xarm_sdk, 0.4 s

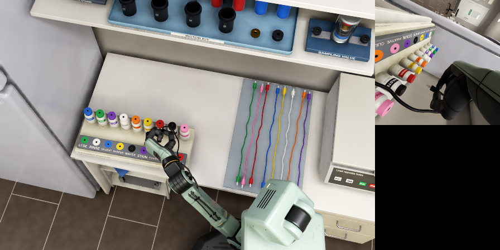R 494 373 982, 96 -15 -22, 15 99 -2, 0, tips 24 42 128, 25 68 130, 8 54 76, -14 52 67. Base. Camera -177 210 2530, 41 4 -91, 6 -100 -2
arm.set_servo_cartesian([494.0, 372.8, 981.8, -174.7, 77.0, 176.5])
arm.set_gripper_position(2)
arm.move_thumb(23.8, 42.0, 128.1)
arm.move_index(24.7, 68.2, 130.0)
arm.move_middle(7.9, 54.5, 75.6)
arm.move_ring(-14.0, 51.5, 67.0)
base.move(0.0, 0.0, 0.0)

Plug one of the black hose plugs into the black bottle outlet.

arm.set_servo_cartesian([552.9, 348.8, 971.4, -174.9, 77.1, 176.3])
arm.set_gripper_position(0)
arm.move_thumb(25.8, 68.0, 112.1)
arm.move_index(29.7, 43.2, 113.0)
arm.move_ring(-14.0, 51.5, 67.1)
